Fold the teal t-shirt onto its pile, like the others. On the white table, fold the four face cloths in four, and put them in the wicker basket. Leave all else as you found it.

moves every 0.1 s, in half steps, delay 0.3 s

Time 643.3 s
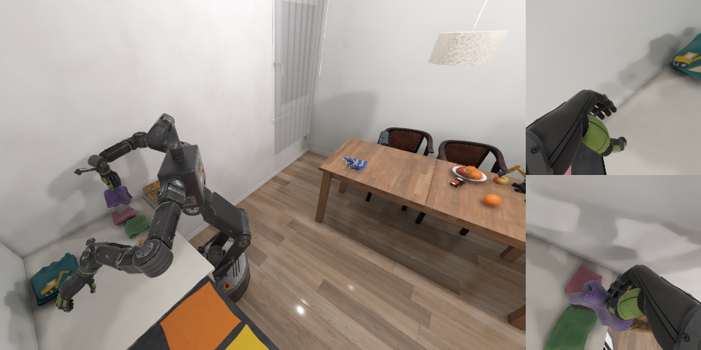C536 R263688482515597480442525577006t517538624i521560626m504559625r488554622l472555609e298635544 L316704335489599491573514567051t515486624i521420625m504420625r487420622l472418610e412641336

R517496526500488500500
R524496542500480500500
R529496549498474499500
R533494554498472499500t500519492
R532494556500472500500i499487495
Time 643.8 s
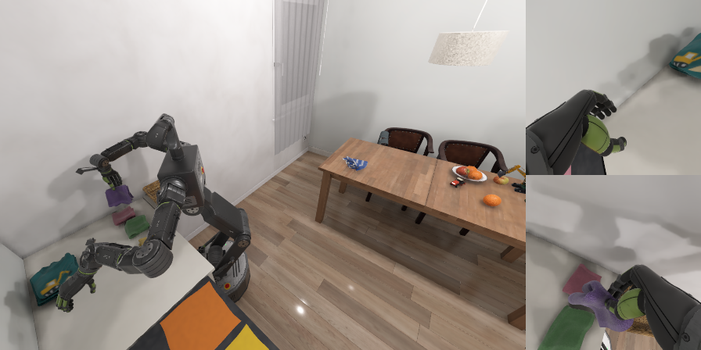C536 R264688485516597481439525575006t517538624i521560626m504559625r488554622l472555609e299635547 L316705335489599491573514567051t515486624i521420625m504420625r487420622l472418610e412641336

R532494556500470500500
R532494553498470499500
R533494554500472500500i500487496
R533496554500472500500
R533496554500472500500
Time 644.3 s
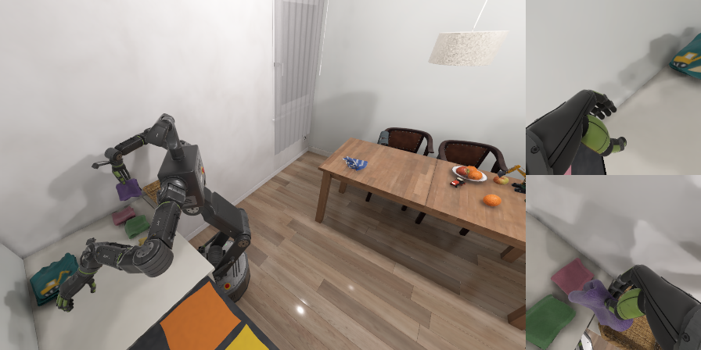C536 R272687499521597485422525557005t518539624i520560626m504558625r488553622l472555609e307636564 L316704335489599491573514567051t515486624i521420625m504420625r487420622l472418610e412641336

R533496554498472499500
R533496554498470499500i500487495
R533496554501470498500
R533496554501472498500
R534496552500472500500
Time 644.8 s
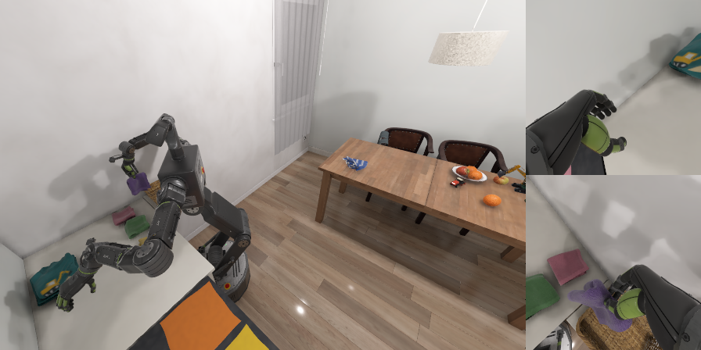C536 R281686513524597491410526534005t520539623i520559626m504558625r488553622l472555609e321639580 L316704335489599491573514566051t515486624i521420625m504420625r487420622l472418610e412641335

R535498551500470500500
R535498551500470500500
R534498552500472500500
R534498552500472500500
R535500551500470500500
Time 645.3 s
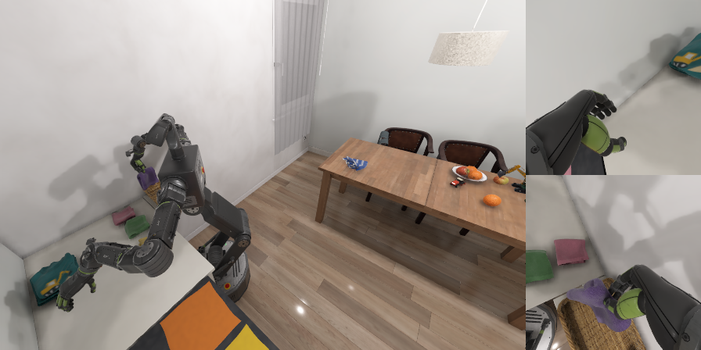C536 R290686527526597498404526508004t521539623i521559626m504557625r488553622l472555609e340643592 L316704335489599491573514566051t515486624i521420625m504420625r487420622l472418610e412641335

R535500551500470500500
R535498551500472500500e576520509
R535498551500472500500e570524506
R534498550500470500500e568522502
R533500551500470500500e566518499
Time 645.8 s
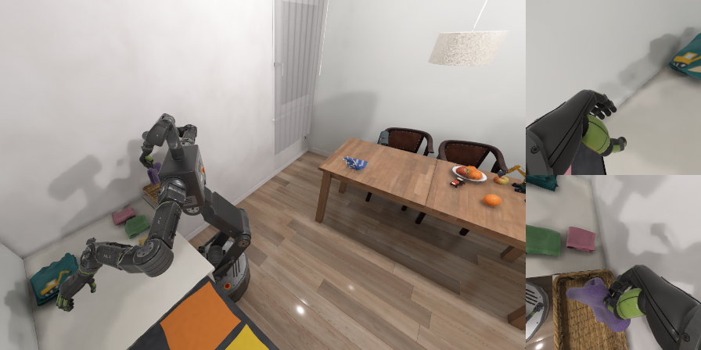C536 R299686541525597505405526483004t522540623i521559626m504557625r488553622l472555609e361647599 L316704335489599491573514566051t515486624i521420625m504420625r487420622l472418610e412641335

R534500552500470500500e565518496
R538502554501472498500e561522494
R542502559501472498500
R544504563500472500500
R546504564500472500500
